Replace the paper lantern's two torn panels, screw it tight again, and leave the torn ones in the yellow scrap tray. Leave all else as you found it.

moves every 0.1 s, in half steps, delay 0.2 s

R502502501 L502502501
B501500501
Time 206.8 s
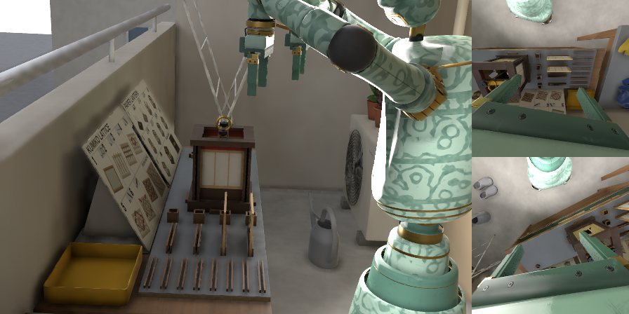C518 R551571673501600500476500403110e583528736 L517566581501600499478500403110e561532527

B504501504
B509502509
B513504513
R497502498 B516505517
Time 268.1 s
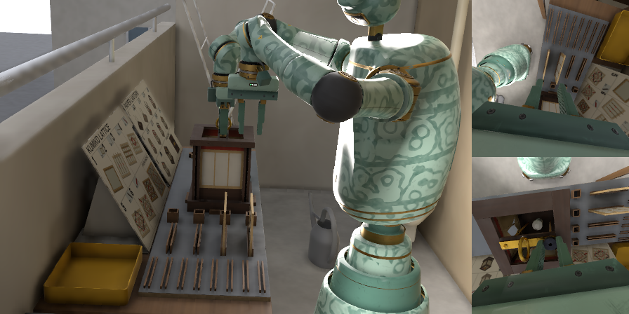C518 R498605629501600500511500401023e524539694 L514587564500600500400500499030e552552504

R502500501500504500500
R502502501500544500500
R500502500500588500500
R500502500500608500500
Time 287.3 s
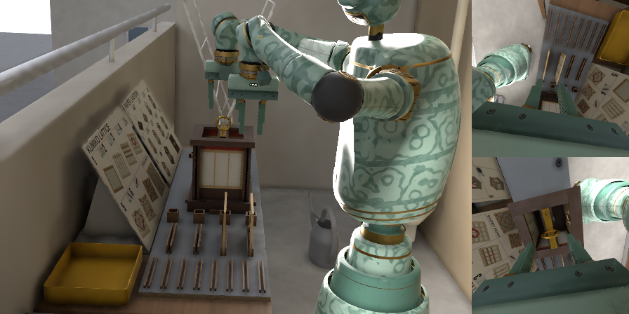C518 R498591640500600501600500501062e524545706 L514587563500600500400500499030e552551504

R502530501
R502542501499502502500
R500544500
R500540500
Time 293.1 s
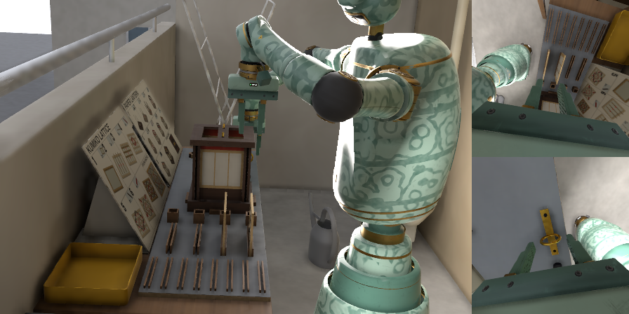C518 R519651727500600500600500500062e575569763 L514587564500600500400500499030e552551504

R492434414
R492438406e436482473
R492440406e432476468
R492440406
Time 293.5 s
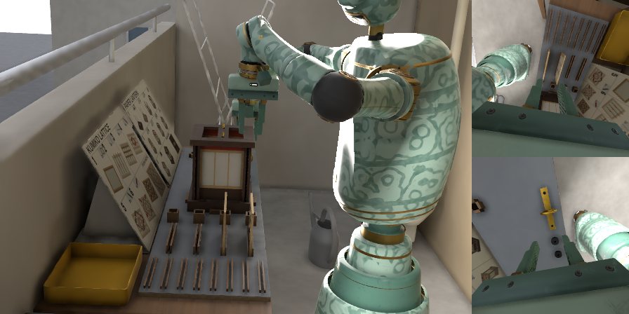C518 R517633713500600500600500500046e569566761 L514587564500600500400500499030e552551504

R490438408
R487438410
R480436413
R476432415
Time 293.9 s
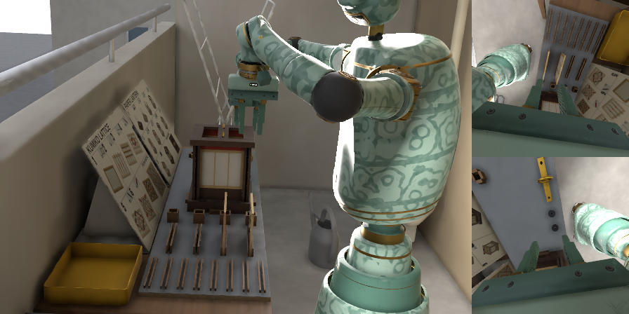C518 R515621695500600501600500500046e554561753 L514587564500600500400500499030e552551504

R476432415
R473436416
R471450412
R470466407
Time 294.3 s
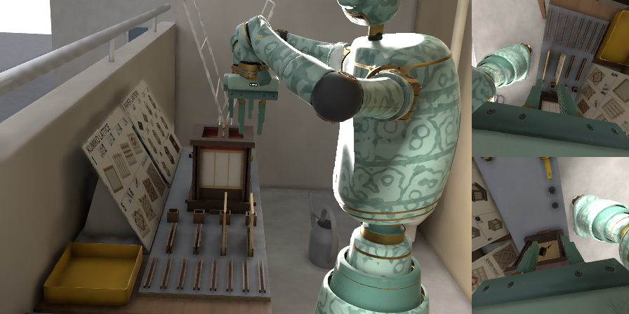C518 R510604674500600501600500500046e539554739 L514587564500600500400500499030e552551504

R470484399
R470498399
R473508416
R479512436
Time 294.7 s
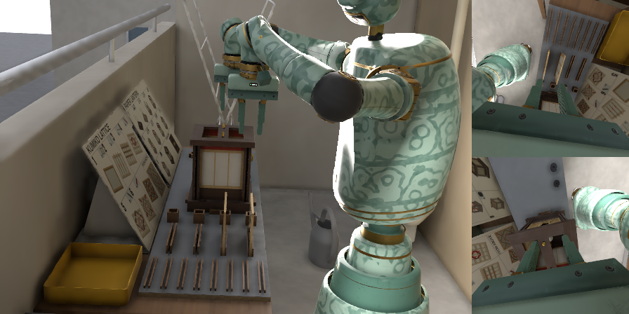C518 R503596657501600501600499500046e529548720 L514587564500600500400500499030e552551504

R490512465
R496510488
R498508499497500501500
hold
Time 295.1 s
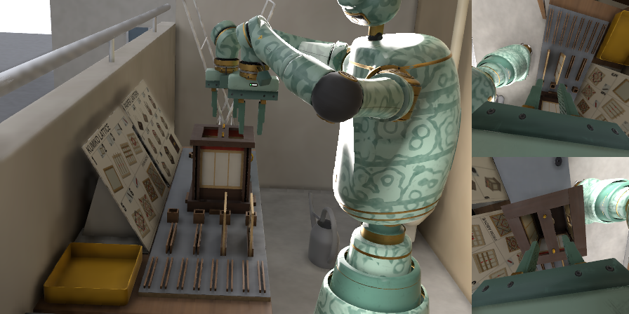C518 R498597640501600501600499500046e524548706 L514587563500600500400500499030e552551504

hold
hold
hold
R502508501
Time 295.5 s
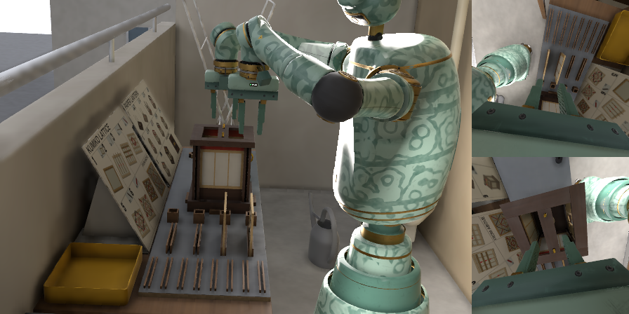C518 R498598640500600500600500500046e524549706 L514587563500600500400500499030e552551504

R502518501
R500532500
R499542502
R501544503
R502540501
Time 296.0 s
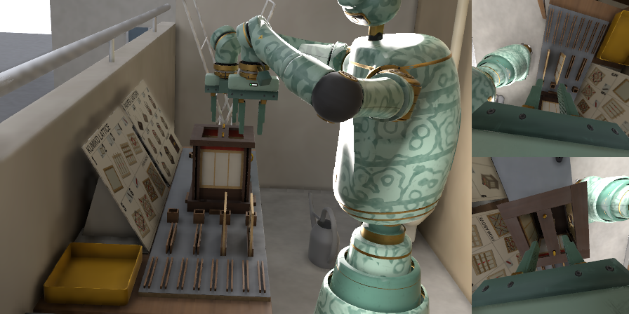C518 R498601640500600500600500500046e523552707 L514587563500600500400500499030e552551504

R502530501
R500520500
R500510500
hold
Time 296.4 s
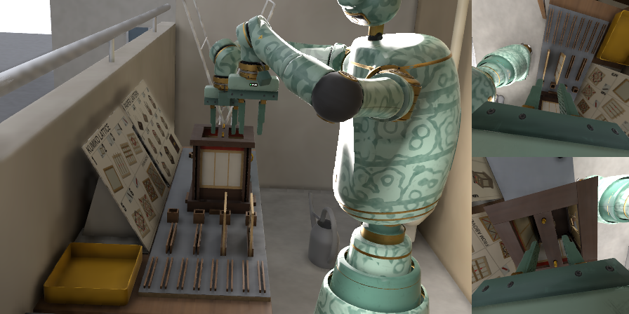C518 R498609640501600500600499500046e523557707 L514587564500600500400500499030e552551504

hold
R503500499500500500477
hold
hold
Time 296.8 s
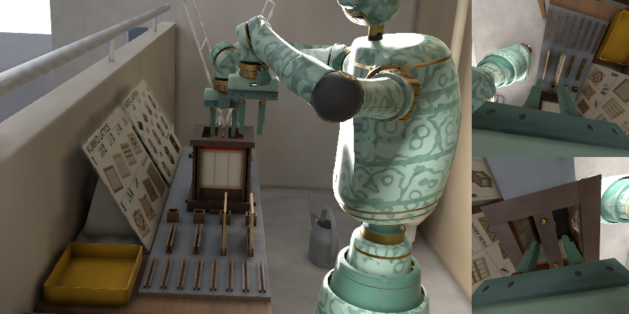C518 R498610640500600500600500500046e523557707 L514587563500600500400500499030e552551504

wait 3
R500498500500500500490
R500492500
R502482501
R502472501
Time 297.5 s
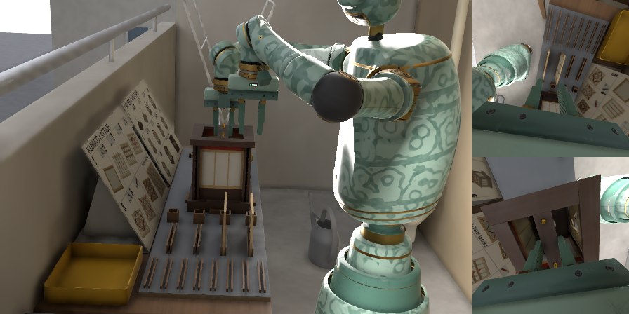C518 R498610640501600500600499500029e523557707 L514587564500600500400500499030e552551504

R502460501
R502452504
R498452522
R492458545
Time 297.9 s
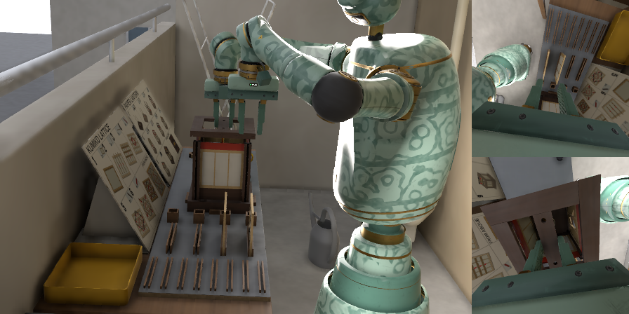C518 R498603640500600500600500500029e523553707 L514587564500600500400500499030e552551504

R488476573
R486492596
R484502606
R483504608502500501500
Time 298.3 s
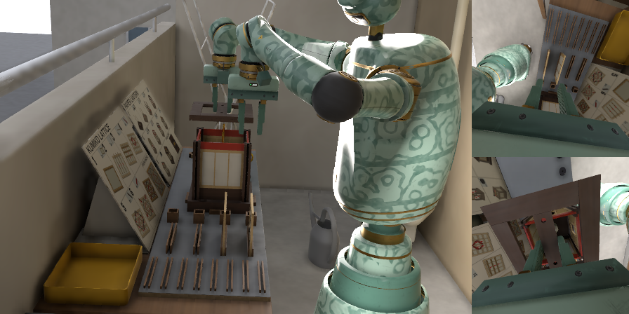C518 R496595652500600500600500500029e526548714 L514587563500600501400500499030e552551504

R482506610
R483506611
R484506609
R483512603
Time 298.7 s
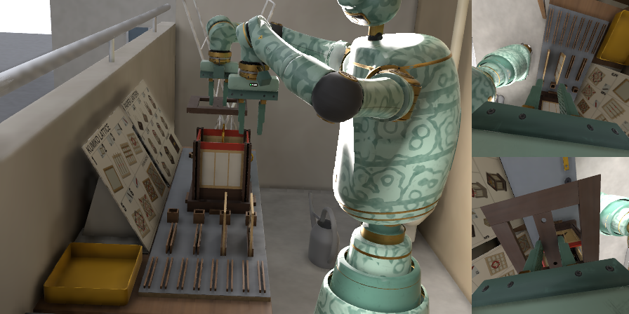C518 R492596676500600500600500500029e534548731 L514587563500600501400500499030e552552504

R485534586
R489558562
R493584536
R497600519
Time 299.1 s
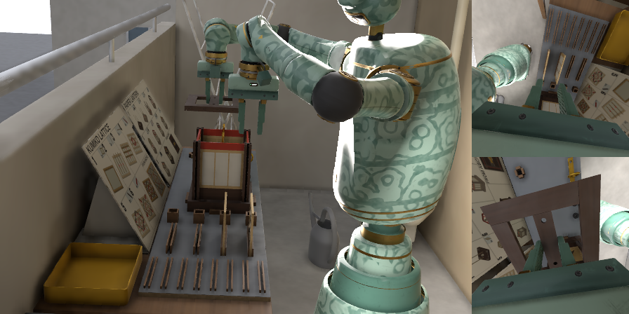C518 R489601696500600500600500500029e543550742 L514587564500600501400500499030e552551504

R499608509
R500610500
R499612497
R501612498
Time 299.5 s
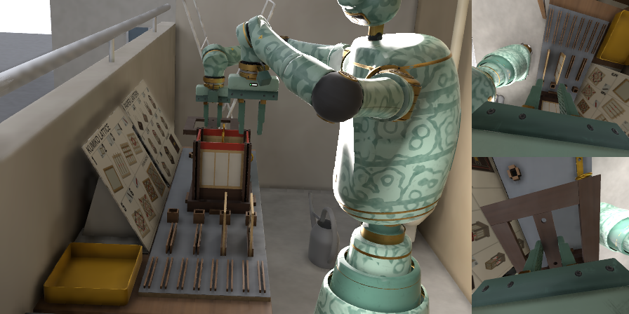C518 R488623700500600500600500500029e544560745 L514587564500600500400500499030e552551504

R501610498e495548490
R501604498
R499586497
R501564498
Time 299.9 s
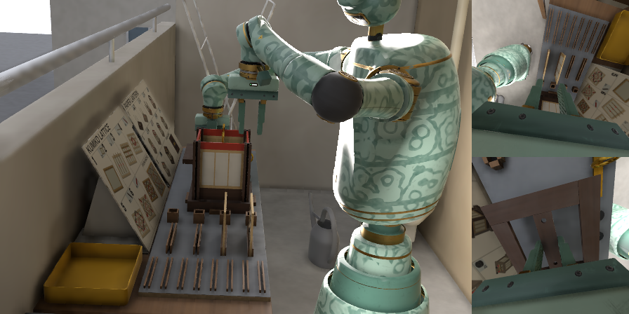C518 R488647700501600500600499500029e543572743 L514587564500600500400500499030e552552504

R501538498
R501518498500500500517
hold
R500502500
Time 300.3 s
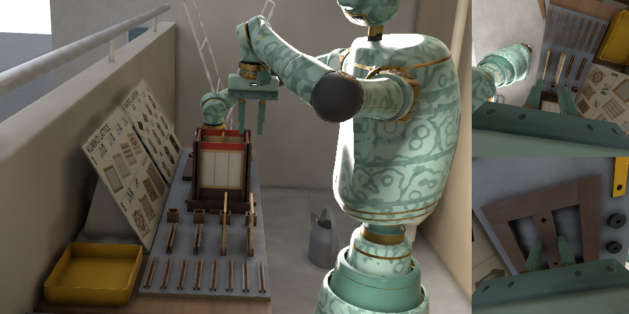C518 R488659700500600500600500500032e542579740 L514587564500600500400500499030e552552504

hold
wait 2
R502486501
R502466501
R501438498
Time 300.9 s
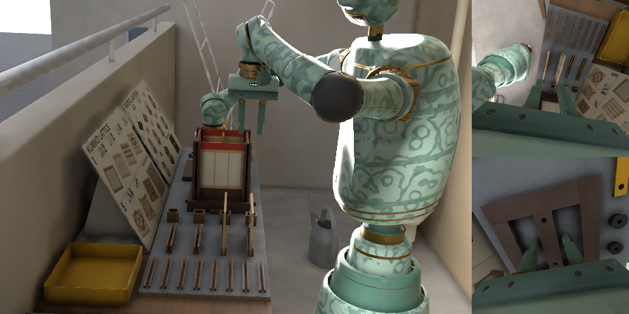C518 R488659700501600500600499500046e542580740 L514587564500600500400500499030e552552504

R503414495
R505400492
R509394487500500500500
R511394479
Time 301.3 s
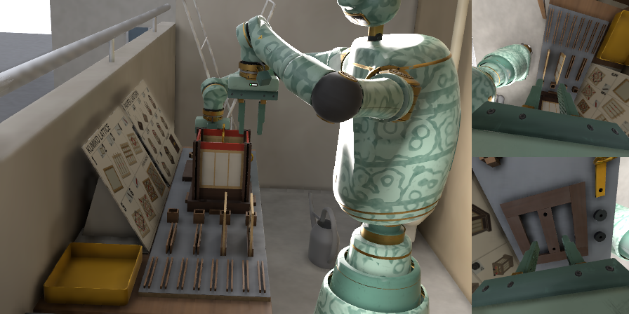C518 R488643699500600500600500500046e543573742 L514587564500600500400500499030e552552504

R514394475
R513394473
R515394474
R517400470
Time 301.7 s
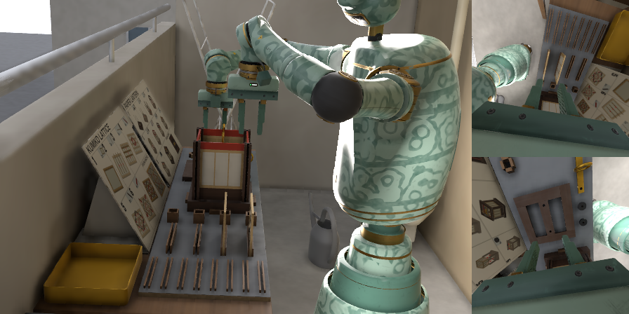C518 R490623695499600500600501500046e543562744 L514587564500600500400500499030e552552504

R518408464500500500471e491442480
R526434445
R535462427
R542486413
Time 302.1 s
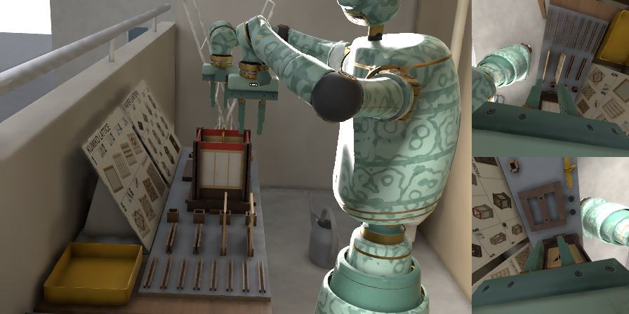C518 R493599687499600500600501500017e542551742 L514587564500600500400500499030e552552504

R546498403
R546504399
R548504400
R548504400
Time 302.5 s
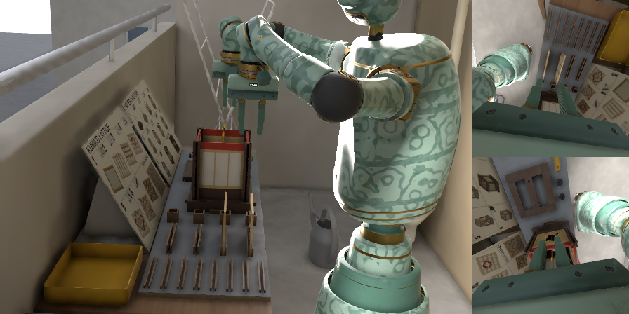C518 R503596668499600501600501500017e536548733 L514587564500600500400500499030e552551504

R546506403498500499500
R538512420
R529516440
R517516466
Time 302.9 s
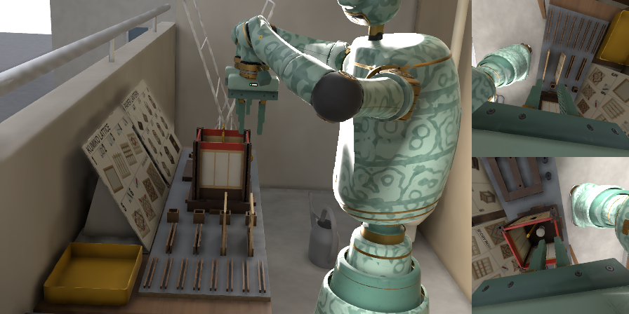C518 R512596647499600501600501500017e528548719 L514587563500600500400500499030e552551504

R509514487
hold
R500504500
hold
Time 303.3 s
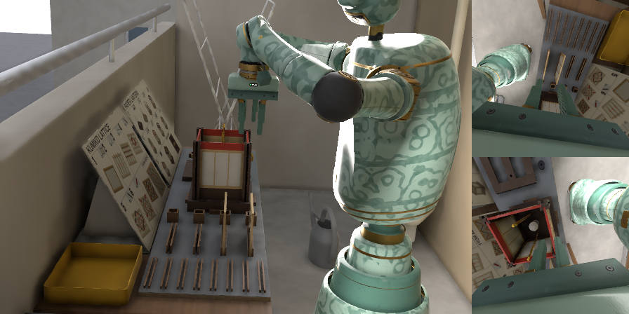C518 R515599641500600500600500500017e525550712 L514587564500600500400500499030e552551504

hold
hold
R501506506
R501512510
R501522513
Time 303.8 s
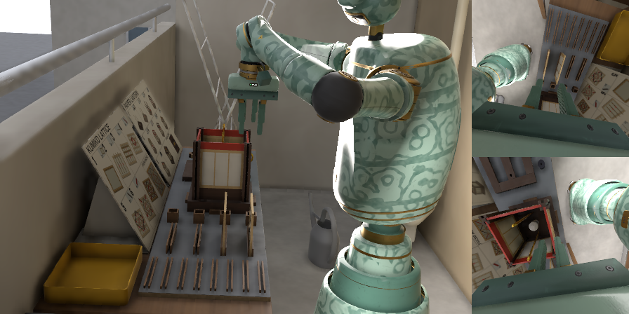C518 R515599641500600500600500500017e525551712 L514587563500600500400500499030e552551504

R500532514
R500538512
R500542507
R501542503
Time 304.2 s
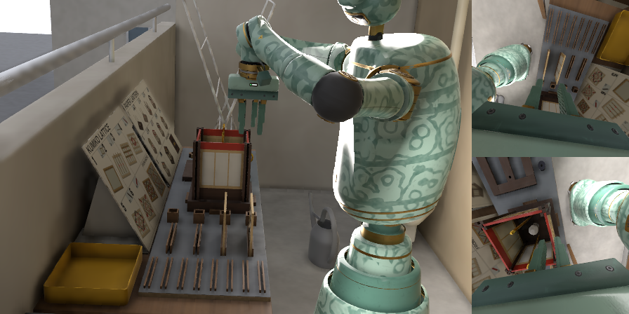C518 R515604643500600500600500500017e525553714 L514587563500600500400500499030e552551504

R502538501
R502528501
R502518501
R500508500498500499500
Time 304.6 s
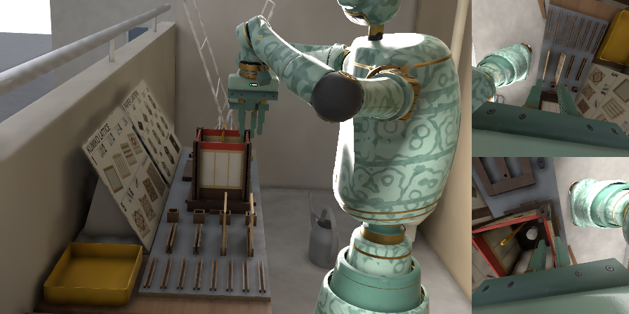C518 R515613644500600500600500500017e525559715 L514587563500600500400500499030e552551504

hold
hold
R503502499500500500483
hold
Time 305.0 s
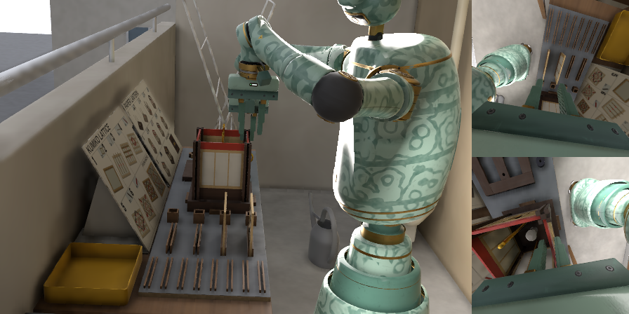C518 R515614644500600499600500500017e525560716 L514587564500600500400500499030e552551504

hold
hold
R500502500
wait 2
R502496501 L502502501500500500487
R502486501
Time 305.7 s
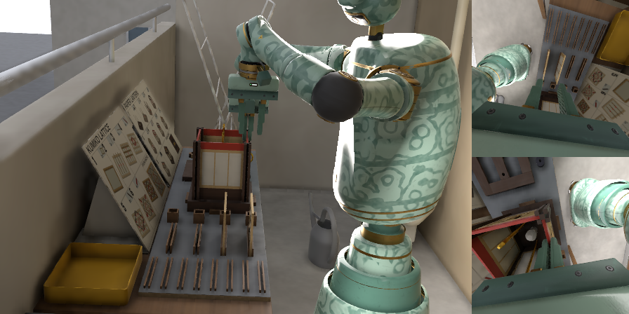C518 R515614644500600499600500500004e525560715 L514587564500600500400500499030e552551504

R500468500
R502454501
R502440508 L501502503
R499436521 L501502510
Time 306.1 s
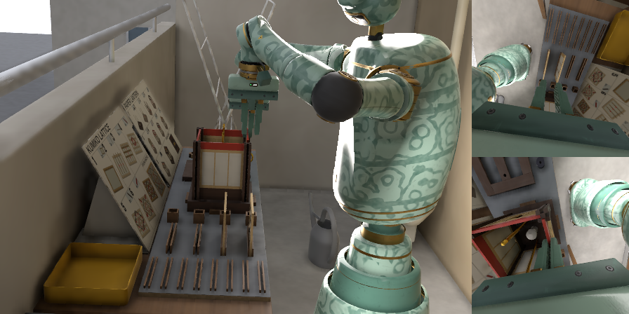C518 R515610644500600499600500500004e526558716 L514587564500600500400500499017e552551504

R495450549 L503504533
R489470576 L502508559
R485488597 L501510587
R485496607 L502512604
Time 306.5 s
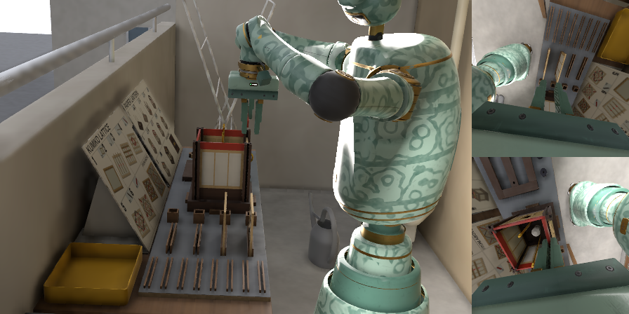C518 R514598649500600499600500500004e528550720 L514588567500600501400500499017e550551506

R486500610 L503512609
R487502608 L503512609
R488502604 L503512609
R486500596 L502512611e445496596
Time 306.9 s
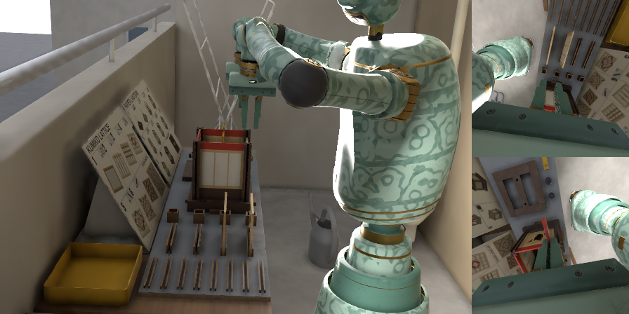C518 R511596671500600499600500500004e539549738 L515590587500600500400500499017e536548519

R489500572 L502512611e452500600
R494502546 L503512609e461500601
R499502521 L503512606e470500602
R501502506502500501500 L503516602502502501500e477504597
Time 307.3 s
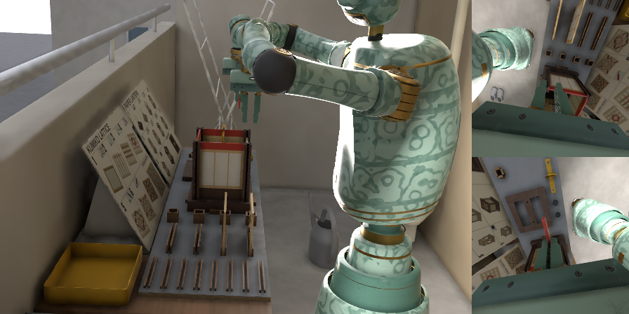C518 R509596691501600499600499500004e550550749 L515592612500600500400500499017e524546540

L501522579e485512574
L501528553e490522548
L500526526e494522524
L500518507e498512503
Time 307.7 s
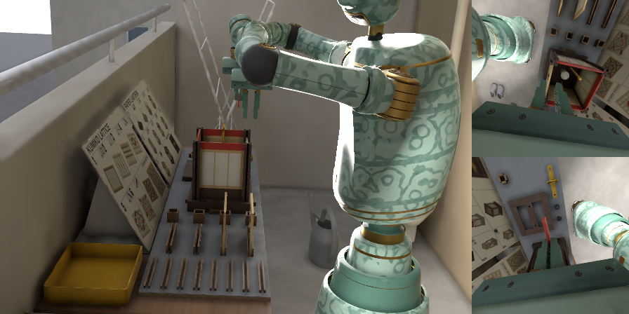C518 R508596694500600499600500500004e552550750 L516596632500600499400500500017e519547560

R501500498 L500510500
hold
hold
hold
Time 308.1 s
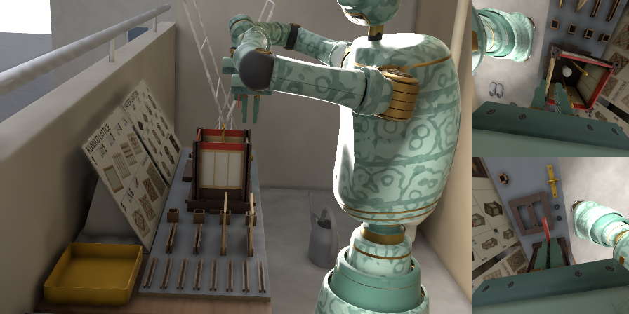C518 R508596694500600499600500500004e552550750 L516599636500600500400500500017e518550563

L503502499
hold
hold
hold
L500510500500498500500
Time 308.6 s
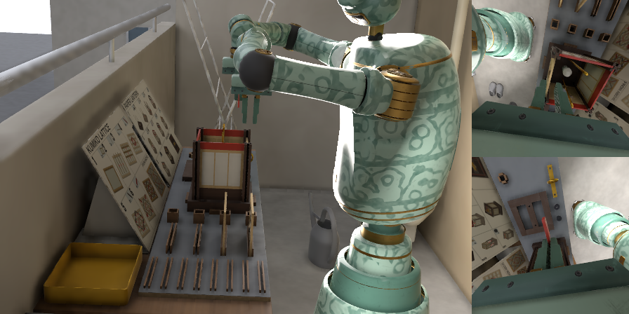C518 R508596694500600499600500500004e552550750 L516600636500600500400500500017e518550563

L499518497
L499532497500498500500
L499544497
L500552500
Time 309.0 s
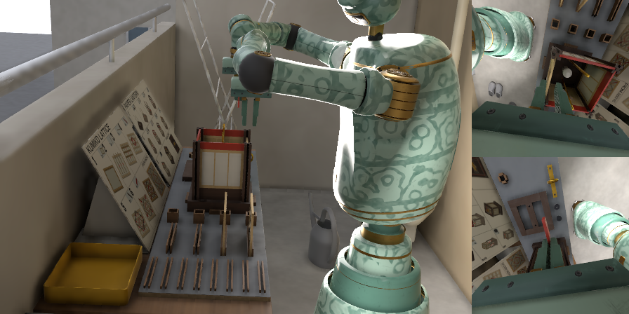C518 R508596694500600499600500500004e552550750 L515602636500600500400500499017e518551563

L500552500
L500550500
L501546498
L501536498
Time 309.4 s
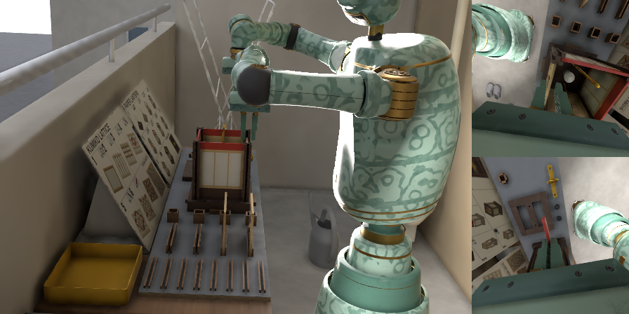C518 R508596694500600499600500500004e552550750 L515613636500600500400500499017e517559563

L500522500
L500510500
hold
hold
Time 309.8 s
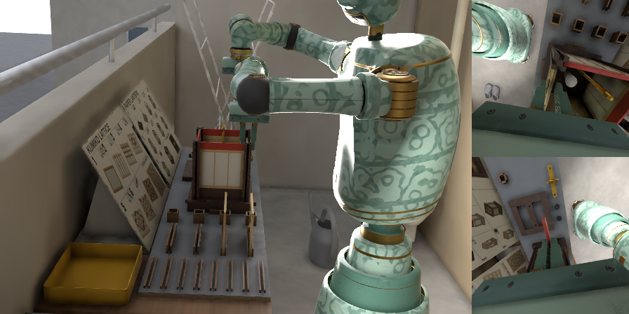C518 R508596694500600499600500500004e552550750 L515619635500600500400500499017e517564563

L502502501500498500483
hold
hold
hold
hold
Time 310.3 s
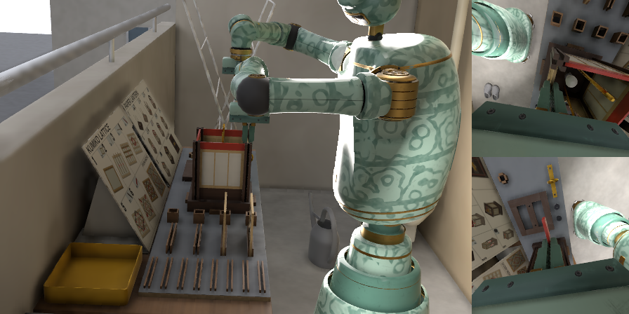C518 R508596694500600499600500500004e552550750 L515619636500600500400500498004e517564563

hold
L501490498
L501478498e500488500
L501458498e500474500
L500442500
L502432501
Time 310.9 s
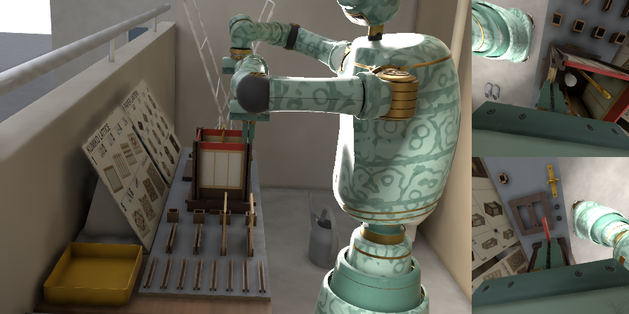C518 R508596694500600499600500500004e552550750 L515617635500600500400500498004e517563562

L503426499
L503426499
L502426501
L502424501
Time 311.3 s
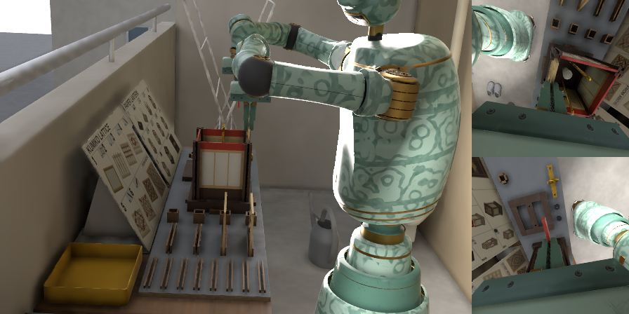C518 R508596694500600499600500500004e552550750 L515602635500600500400500498004e518552563

L502424497
L501426487e516452494
L502434471
L502456442
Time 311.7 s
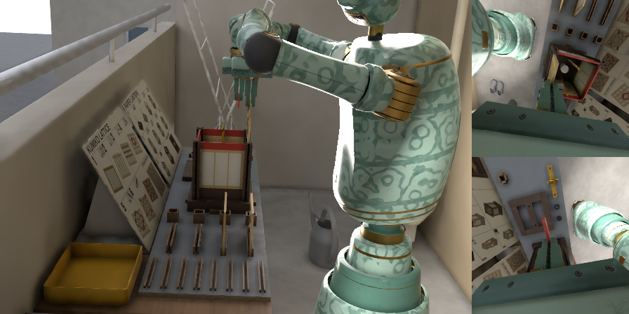C518 R508596694500600499600500500004e552550750 L515585635500600500400500498004e521539563

L502480416498502499500
L502496397
L501504391
L501506391499500502500e533518402
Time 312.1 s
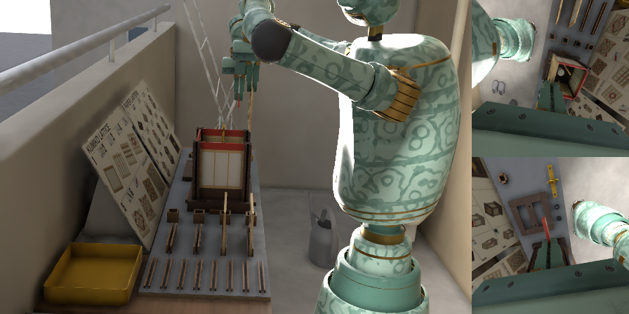C518 R508596694500600499600500500004e552550750 L515575624500600501400500498004e524533552

L497508391498500503500e536524407
L485516395497500508500
L473524399499500513500
L461530401499500516500
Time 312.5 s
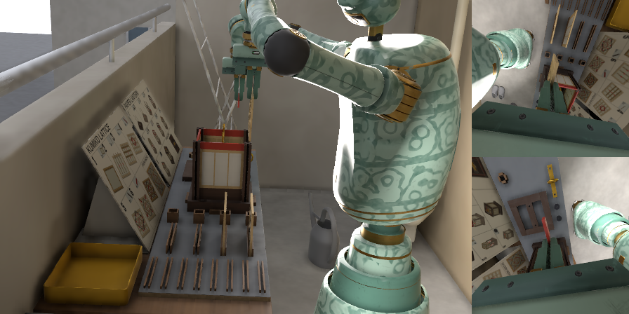C518 R508596694500600499600500500004e552550750 L515575600499600501400499499004e531537531

L454534401499500521500
L453534403498500522500
L454532406498500522500
L452532405499500523500
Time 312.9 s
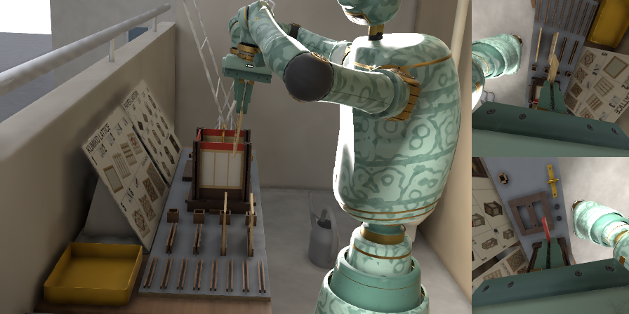C518 R508596694500600499600500500004e552550750 L507581579487599501401487499004e541547514

L452534405499500523500
L451536406499500523500
L447536413499500523500
L436542425498500522500
